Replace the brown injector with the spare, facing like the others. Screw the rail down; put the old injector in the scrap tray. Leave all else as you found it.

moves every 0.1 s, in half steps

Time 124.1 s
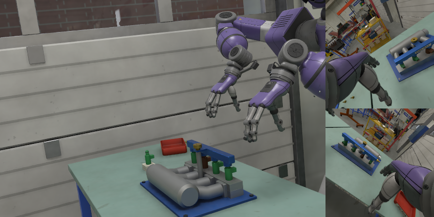C508 R551563589500600500411500455096t515488623i521606624m504606625r487607622e573479668 L560562492500600500589500545096t515512623i521394624m504394625r487393622e642554483

hold
R499500502
R494498507499502502500
R485494514501506504500
R478490525503510505500
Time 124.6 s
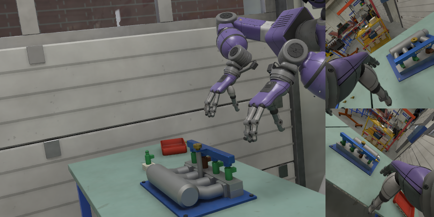C508 R549562591498600500410499457096t515488623i521606624m504606625r487607622e574480669 L560562492500600500589500545096t515512623i521394624m504394625r487393622e642554483

R471486535502512507500
R466484544502514507500e530512534
R465484548502516507500
R466486551502518507500
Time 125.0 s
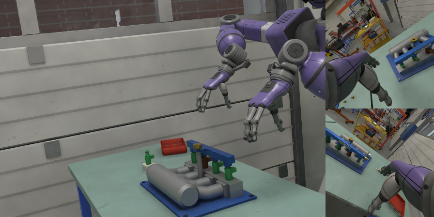C508 R542559600494600502406495467096t515488623i521606624m504606625r487607622e580483677 L560562492500600500589500545096t515512623i521394624m504394625r487393622e642555483

R468490551500520506500
R473494548499518504500e534548539
R477500541499516502500e528556531
R483504530498514499500e523564521
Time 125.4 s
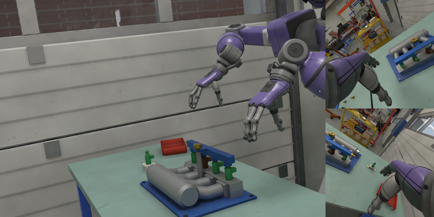C508 R536558610491600502403492479096t515488623i521606624m504606625r487607622e587494685 L560562492500600500589500545096t515512623i521394624m504394625r487393622e642554483

R489510516497510497500e513574514
R492512500495504494500e507578504
R496516484496498493500e496582493
R499510466496494493500e485574481
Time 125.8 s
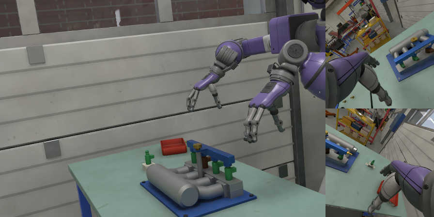C508 R534560610495600499402495483096t515488623i521606624m504606625r487607622e589511686 L561562492500600500589500545096t515512623i521394624m504394625r487393622e642555483

R501508452497490495500e476570470
R502508444497486495500e471564464
R503500440499482496500e466550459
R505496439501480496500e465540456
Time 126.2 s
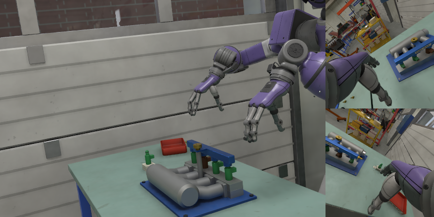C508 R535562599500600497404499473096t515488623i521606624m504606625r487607622e582524678 L560562492500600500589500545096t515512623i521394624m504394625r487393622e642554483

R507494442501482498500e465532454
R508490444502482501500e468522459
R508488450502482501500e471514462
R505490462502486501500e477508470
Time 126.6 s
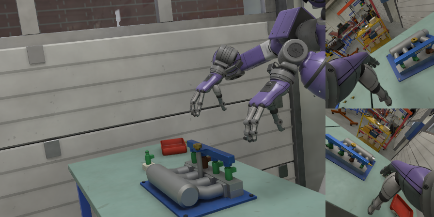C508 R537560587501600499408500460096t515488623i521606624m504606625r487607622e575529669 L560562492500600500589500545096t515512623i521394624m504394625r487393622e642554483

R505494470502490501500e482508476
R503494482502494501500e487504486
hold
R501500498
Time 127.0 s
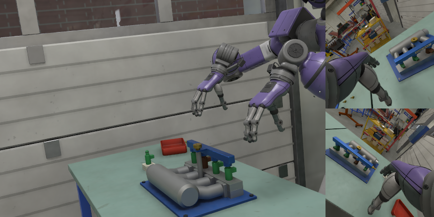C508 R537559582500600500410501455096t515488623i521606624m504606625r487607622e572530665 L560562492500600500589500545096t515512623i521394624m504394625r487393622e642555483

hold
R500500500
Lm500501500r500501500
R499500496t500506501i500494501m500494500r500494500 Lt500494501i500506501m500506500r500506500
R496500486t500511501i500489501m500488500r500488500 L499500498t500489501i500511501m500512500r500512500
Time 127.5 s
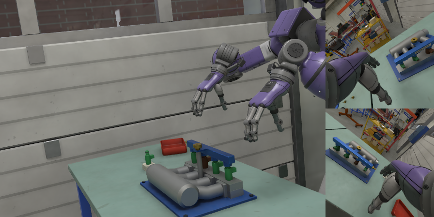C508 R537559582500600500410500456095t515492624i521601625m504603625r488603622e572531665 L560562492500600500589500545095t515508624i521399625m504398625r488398622e642554483

R488500469t500511501i500488501m500488500r500488500 L495500494t500488501i500512501m500512500r500512500
R483502451t500512500i500488500m500488500r500488500 L495502490500502500500t500487500i500512500m500512500r500512500
R478504433499502502500t500512500i500489500m500488500r500488500 L493502488t500488500i500511500m500512500r500512500
R472504419t500512500i500490500m500488500r500488500 L492502483500502500500t500488500i500510500m500512500r500512500
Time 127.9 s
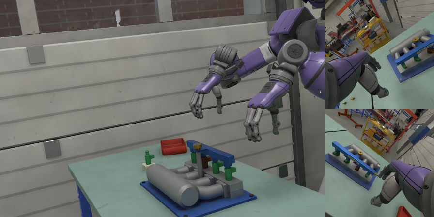C508 R533559570500600500410500456063t515507624i521585626m504586625r488586622e567535654 L559562490500600500590500544062t515492624i521415626m504414625r488414622e642554483

R469504414500502500500t500512500i500489500m500488500r500488500 L489502482500502500500t500488500i500511500m500512500r500512500
R470504412500504500500t500511500i500489500m500488500r500489500 L488502478500502500500t500489500i500511500m500511500r500511500
R471504414t500509500i500495500m500495500r500495500 L486502475500504500500i500505500m500505500r500505500
R470504412499502502500t500502500i500495500m500496500r500496500 L485504473500504500500t500498500i500504500m500504500r500503500
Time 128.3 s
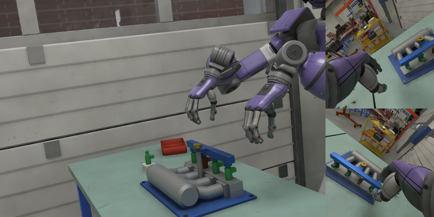C508 R526560551500600501409501458040t515520624i521575626m504574625r488575622e561539633 L556563485500600500591500542039t515480624i521425626m504426625r488425622e642553481

R470504412498502501500t500502500 L485506475500504500500t500501500m500501500
R470504412498502501500t500506499i500494499m500496499 L486508477t500494499i500507499m500503499
R470504416499502502500t500502500i500499500m500499500 L489510480500502500500t500498500i500501500m500501500r500501500
R473504421499502502500i500501500e497480424 L492514483
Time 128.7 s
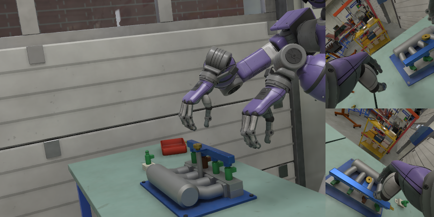C508 R520561532500600501409501459033t515523624i521570625m504571625r488573622e560537614 L554564480501600500592499540034t515478624i521429625m504428625r488427622e641551481

R479514437 L493518488499502502500
R484528456498502501500 L495520494
R490542476 L499518498
R496548493 L498514499500500500500
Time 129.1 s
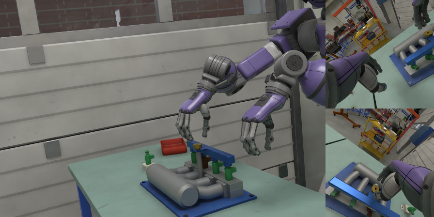C508 R517567524500600500408500460035t515522624i521572625m504572625r488573622e561536605 L553568479500600500592500539035t515478624i521428626m504428625r488427622e643552481

R500542500 L500510500
R499528502 L500506500
R500516500
hold
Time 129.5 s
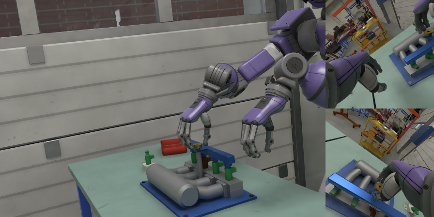C508 R517573524500600500408500460035t515522624i521572625m504572625r488573622e562539605 L553569479500600500592500539035t515478624i521428626m504428625r488427622e643553481

hold
R502500501t500501500i500499500m500499500r500499500
R513502500t500503500i500498500r500497500
R526504491t501511498i500494499m500497499
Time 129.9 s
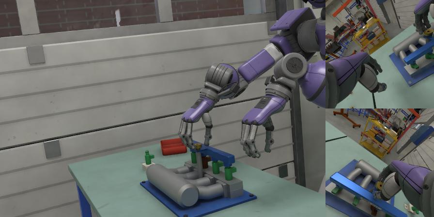C508 R519573524500600499408499461032t515524624i521570625m504572625r488571622e562540605 L553569479500600500592500539035t515478624i521428626m504428625r488427622e643553481

R532504462t500503500i500498500m500499500
R527504437t500508498i500496499m500495499r500495500
R489500466t499495501i500502501r500498499
R447498518i500502500m500499500r501497499
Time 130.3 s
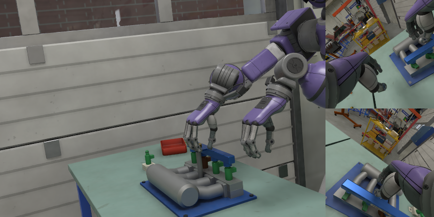C508 R519573517500600500408500460025t515528624i521568625m504569625r487569621e564539598 L553570478500600500592500539035t515478624i521428626m504428625r488427622e643553481

R434498562500500500500r500501500e481486544
R458502577t500498500e483498566
R497500568
R529500542t493509498
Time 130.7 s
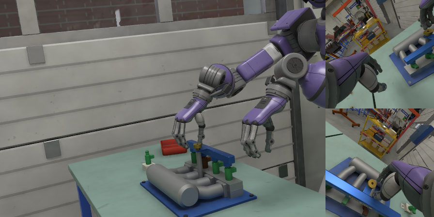C508 R514573530500600500408500460031t515523624i521569625m504569625r487569622e561539609 L553570479500600500592500539035t515478624i521428626m504428625r488427622e643553481

R544498486t499503499
R540500443t500501500
R537502417t501499501
R531504417i501493500
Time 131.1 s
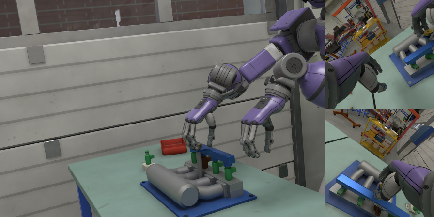C508 R521573519499600500408500461032t515524624i521570625m504572626r487573622e563540603 L552570479500600500592500539035t515478624i521428626m504428625r488427622e643553481

R489502466i500498500m501495499
R446498520
R436498562e480488546
R459502575
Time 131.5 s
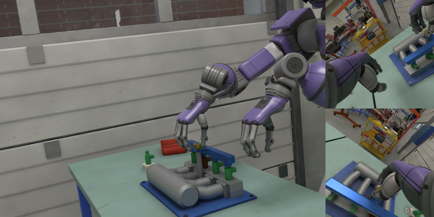C508 R514573523500600500408500460036t522518625i521569625m504569625r487570622e562538602 L553569479500600500592500539035t515478624i521428626m504428625r488427622e643553481

R497500568
R530500540t493508498
R544500486t498503499
R542500443t500501500
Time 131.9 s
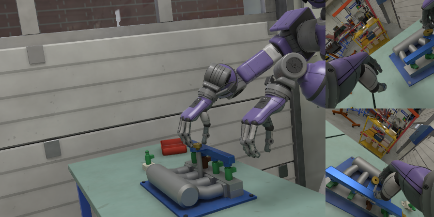C508 R518573528499600500408499461032t514525624i520574626m504569625r487569622e562541611 L552569479500600500592500539035t515478624i521428626m504428625r488427622e643553481

R537502417
R530504419i501493499
R490502462 L502500501
R447498518e488480507
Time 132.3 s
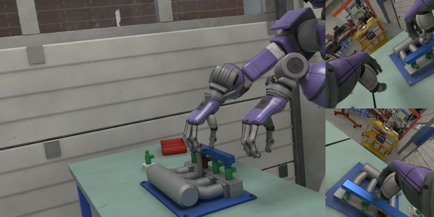C508 R519573517500600500408500460029t515525624i521569625m504569625r487570622e564539598 L553570478500600500592500539035t515478624i521428626m504428625r488427622e643553481

R436498562500502500500e480488546
R456502579i500501500
R497502568
R530500540t493508498
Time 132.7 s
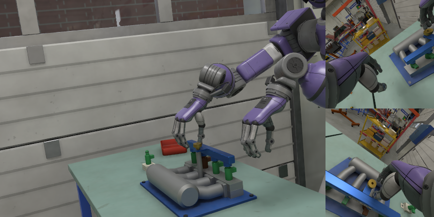C508 R514573530500600500408500461031t516524625i521569625m504569625r487569622e561539609 L553569479500600500592500539035t515478624i521428626m504428625r488427622e643553481

R544500486t498502499
R539500445
R537502417t501500500i500498500
R531504417i500493500m500499500
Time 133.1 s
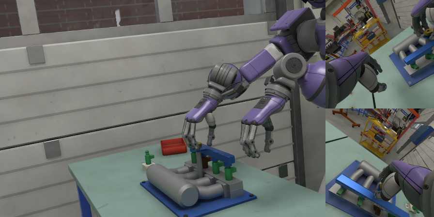C508 R521573519500600500408500461031t515525624i521570625m504571626r487573622e563540603 L552570479500600500592500539035t515478624i521428626m504428625r488427622e643553481

R490502464m500495499
R446498520i500499500m500499500e486482511
R436498562
R459502575
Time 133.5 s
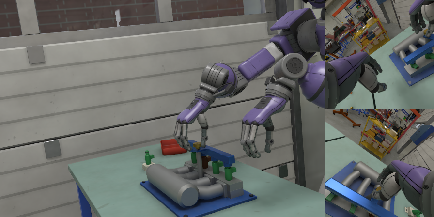C508 R514573523500600500408500461035t522518625i521568626m504569625r487570622e562538602 L553570479500600500592500539035t515478624i521428626m504428625r488427622e643553481

R497500568i500501500
R529500542t493509500
R544500486t498503500
R540500443t500501500
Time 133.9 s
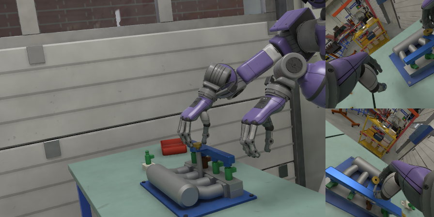C508 R518573528499600500408499462032t514525624i520574626m504569625r487569622e562541610 L552569479500600500592500539035t515478624i521428626m504428625r488427622e643553481

R537502417t501499500
R531504417i501493499e513486429
R490502464i500498500
R447496518
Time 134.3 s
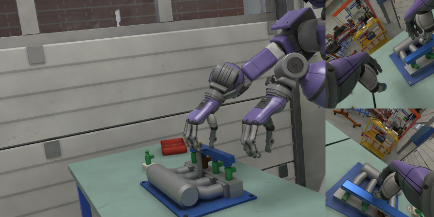C508 R519573517500600501408500461030t515524624i521569626m504569626r487570622e564538598 L553569478500600500592500539035t515478624i521428626m504428625r488427622e643553481

R436500562
R455502574
R473504557
Rt493510499
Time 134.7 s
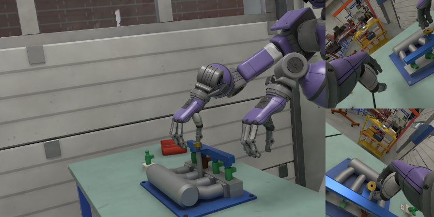C508 R511573529500600500408500461031t516523625i521569626m504569626r487569622e561538607 L553569479500600500592500539035t515478624i521428626m504428625r488427622e643553481

R498500501t498503500
Rt500501500
R504498501t501498500i500502500m500502500r500502500
R514492502
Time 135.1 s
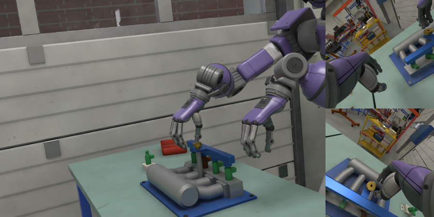C508 R511573529500600500408500461031t515524625i521570626m504570626r487570622e561538608 L553569479500600500592500539035t515478624i521428626m504428625r488427622e643553481

R526488505
R529490508t500499500
R526498505
R527504479
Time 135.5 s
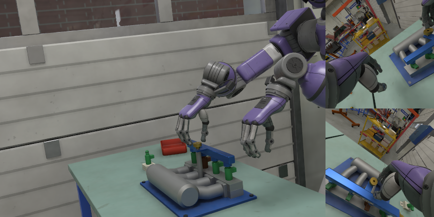C508 R517571530500600500408500461033t515523625i521571626m504571626r487571622e562540610 L553569479500600500592500539035t515478624i521428626m504428625r488427622e643553481

R533506451e505498462
R537506430e508494444
R531508430
R505504462m500495499
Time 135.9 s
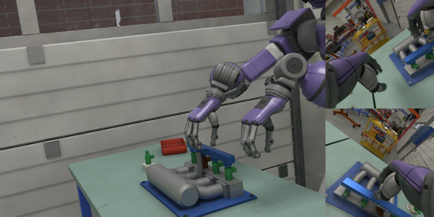C508 R523572517500600500408500461034t515523625i521571626m504572626r487573622e563539600 L553570479500600500592500539035t515478624i521428626m504428625r488427622e643553481

R473500507
R457494554
R462494580
R486496563
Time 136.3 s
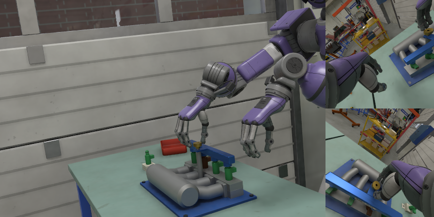C508 R515571529500600500408500461034t515523625i521571626m504571625r487572622e562539607 L553569479500600500592500539035t515478624i521428626m504428625r488427622e643553481

R509498528
R527502481
R534504449500500500500e505498462
R534506433
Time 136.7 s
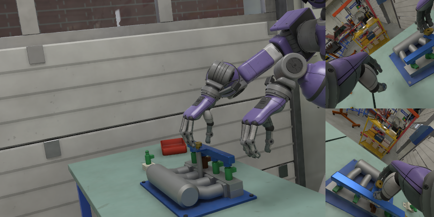C508 R520571524499600500408499461037t515523625i521573626m503575626r487572622e562540606 L553570479500600500592500539035t515478624i521428626m504428625r488427622e643553481

R530508434i500496499
R504504464
R477502500
R468498532
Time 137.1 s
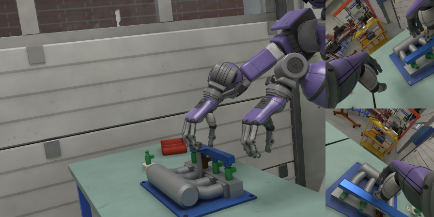C508 R519572519500600500408500461033t515523625i521571625m504571625r487572622e563539599 L553569479500600500592500539035t515478624i521428626m504428625r488427622e643553481

R476500545
R488500532
hold
hold
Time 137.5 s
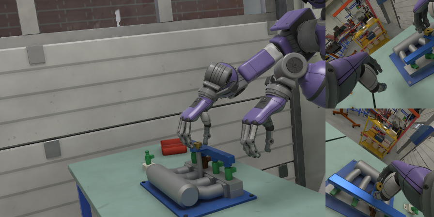C508 R517572524500600500408500461033t515523625i521571625m504571625r487572622e562539605 L553569479500600500592500539035t515478624i521428626m504428625r488427622e643553481

R500500500
Rt500503500i500498500m500497500r500497500
R500498500500498500500t500509500i500492500m500491500r500491500
R498500499500496500500t500512500i500489500m500488500r500487500
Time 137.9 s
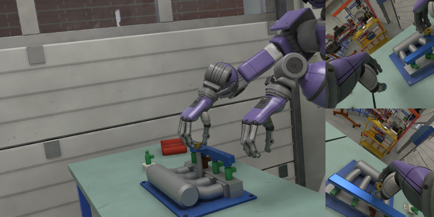C508 R517572524500600500408500460023t515528625i521566625m504566626r487566622e562539605 L553569479500600500592500539035t515478624i521428626m504428625r488427622e643553481

R498500499500494500500t500508500m500495500r500494500
R500500500500492500500t501505498i500500499m501500498
R500502500500488500500t501514494i500497497m501498497
R500500500500482500500t501515495
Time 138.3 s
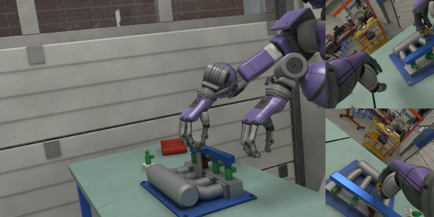C508 R517572524500600500412500453019t516531624i521564624m504565625r487562622e562539606 L553570479500600500592500539035t515478624i521428626m504428625r488427622e643553481

R500498500500472500500t501513496i500495499m500496499
R498496499500466500500t501514495i499494498m500495498
R498496499500468500500t501516495i499492498m500494498
R498492499498474499500t501518493i499491497m500493497
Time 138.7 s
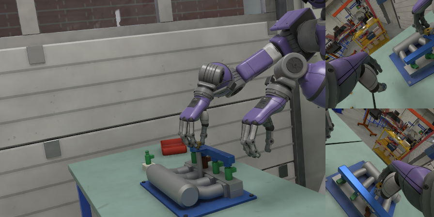C508 R517572524500600500424500435018t516532624i521563624m504565625r487562622e561538609 L553569479500600500592500539035t515478624i521428626m504428625r488427622e643553481

R498482499498486499500t500518494e493484508
R499474502t500515495i500492498m501493498r500498500
R502468513500502500500t499511497i500493498
R504468530500506500500
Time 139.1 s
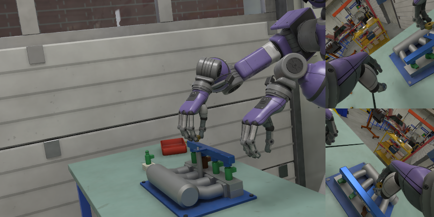C508 R517566526500600500426500433018t516532623i521563624m504565625r487560622e559536611 L553570479500600500592500539035t515478624i521428626m504428625r488427622e643553481

R503476559500510500500
R506490585500514500500i499494499
R506500600500518500500t500514496
R507500604501518498500t500516495i499492498
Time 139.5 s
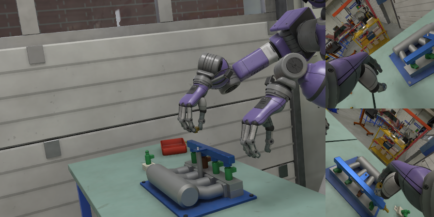C508 R519564544499600499419499441018t516532624i521563625m504565625r487560622e560537626 L553570479500600500592500539035t515478624i521428626m504428625r488427622e643553481

R508502609501518498500t500518494i500490497m500492497
R508502607501518498500t500519494m500491497e518492595
R509504611502520499500t501520493i500489496m501490496r500499500e524486597
R509508605500518500500e530486590
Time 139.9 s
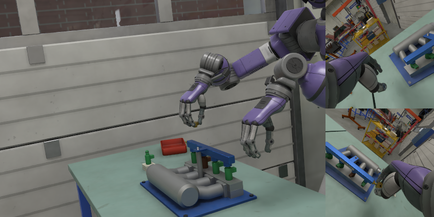C508 R520564568500600500412500453017t515532624i522562625m504565626r487559622e564536646 L553569479500600500592500539035t515478624i521428626m504428625r488427622e643553481

R506532593500516500500e536490582
R504558572501514498500t500516495i499492498m500491497
R502580544t500513496i499494498m500492497
R503598520502504501500
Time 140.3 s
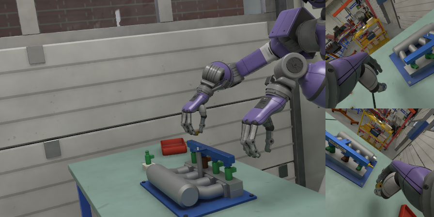C508 R521578581500600500408500460017t515532624i521563625m504565626r487559622e572536661 L553569479500600500592500539035t515478624i521428626m504428625r488427622e643553481

R500606506502502501500
R502606501t500514496i499493498
R500592500t500516495i499491498m501491497
R500574500t500519494i499490497m501490497
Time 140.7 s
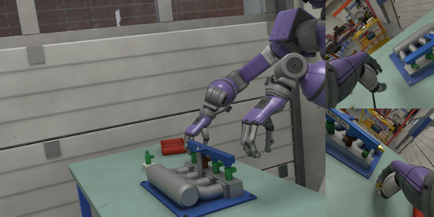C508 R521599582500600500408500461017t515532624i521563625m504565626r487559622e576544660 L553569479500600500592500539035t515478624i521428626m504428625r488427622e643553481

R500550500t501520493
R500530500t500517494i499492497m500491496
R501514498t500514496i500493498
Rt500513496i500494498m500492497
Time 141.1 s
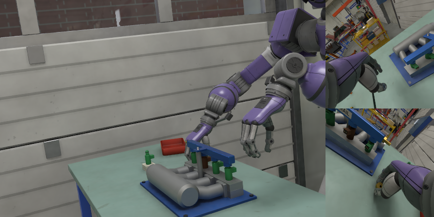C508 R521605581500600500408500461017t515531624i521562625m503565625r487559622e578547658 L553569479500600500592500539035t515478624i521428626m504428625r488427622e643553481

Rt500515495i500493498
Rt500517494i499492497m501492497
Rt500514496i499494498m501493498 Li500501500r500502500
Rt500505499i500498499m500498499 Lt500495499i500504499m500501499
